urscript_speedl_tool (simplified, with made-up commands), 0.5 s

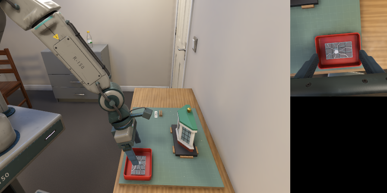R -35 460 418, 29 96 -2, -4 -1 -100, 87. Camera 554, 0 51 86, 100 1 0

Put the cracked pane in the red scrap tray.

speedl(in_tool([-0.024, 0.001, -0.130, 0.00, 0.00, 0.00]), a=5)
rq_move(54)
